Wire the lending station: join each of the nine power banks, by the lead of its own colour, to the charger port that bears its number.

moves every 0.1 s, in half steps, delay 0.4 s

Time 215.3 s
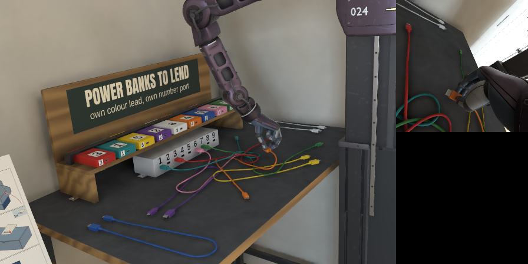C517 R549615567500600500599500510004t511531603i520546604m505549604r491536547l482535542e505509553

R502518498
hold
R501502496
R501500496
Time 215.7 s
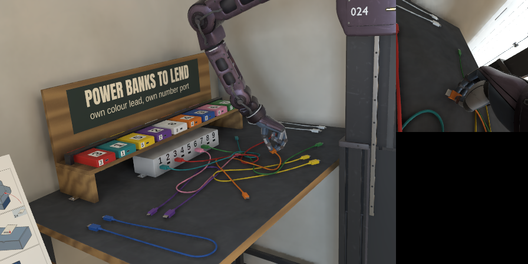C517 R552619568500600500600500504004t511531603i520546604m505549604r491536547l482535542e508513554

hold
hold
hold
Rt503510496i499498499m500497498r500500501l500500501
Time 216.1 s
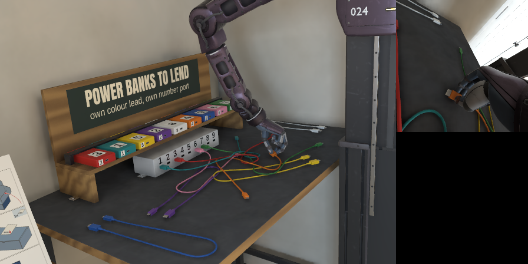C517 R552620568500600500600500504004t511531603i520546604m505549604r491536547l482535542e508514554

Rt502499500i500506501m500504501r500499505l501498504
Rt501491501i501511501m500508501r501497506l501498505
Rt501489502i500511501m500509502r500499507l501498506
Ri500507501m500506501
Rt500496501l500499502
Rt500499500r500500501l500500501
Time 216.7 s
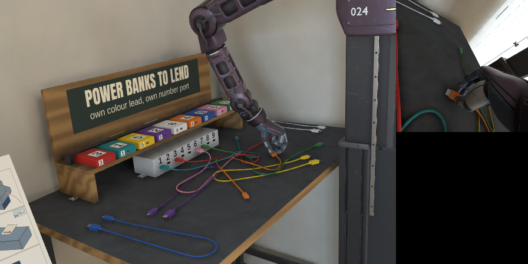C517 R552620568500600500600500504006t512531603i519549604m505551604r491535549l482534545e508514554

hold
hold
hold
hold
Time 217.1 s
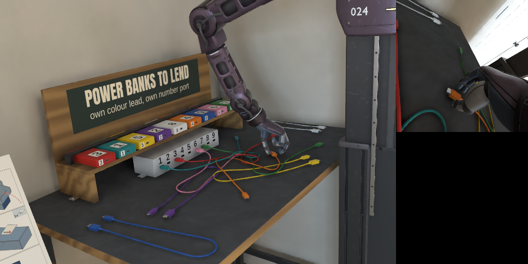C517 R552620568500600500600500504025t513520605i520558606m505558605r491534555l482533549e508514554

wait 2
R502500498501500506500t500503499i500498499m500499499
R502500498500500512500t500508498i500495499m500496499r500500499l500500499
R503502495499500520500t500503500i500498500m500499500r500500501l501500500
R503502495498500525500t500505499i500497500m500498500r500500499l500500499
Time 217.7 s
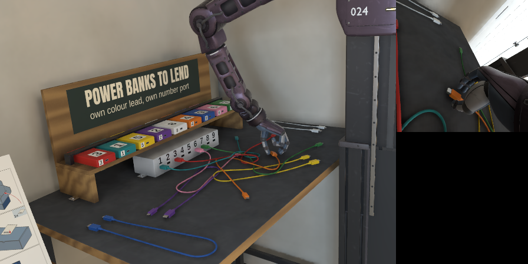C517 R552620568500600500600500504025t513521605i520558606m505558605r492534555l482533550e508514554

R504502497499498522500t501508498i499496499m500496499r500500497l500500498
R502500498500498516500t500499500i500499500m500499500r501500500l500500501
Rt500495501i500502500r500500501l500500501
Rt499494502i501502501m500501501
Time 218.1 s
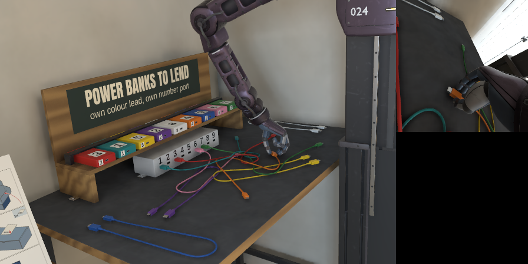C517 R552621568487599499599513504017t513526604i520555605m505556605r492534555l482533550e510513557

hold
hold
R502500498
Rt500507500i500494500m500495500
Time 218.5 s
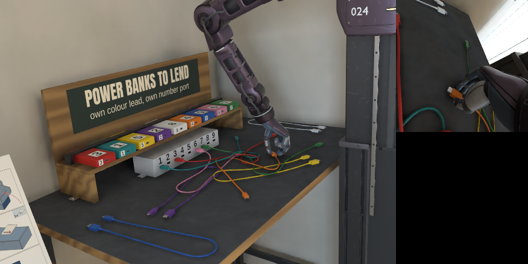C517 R552621568480598499598520505018t513524604i520555605m505555605r492534555l482533550e511513559

Ri500493500
R500502498500500502500t500507500i500493500m500495500
Rt500503499i499497499m500499499
Rt501508497i499496498m500498498r500500499
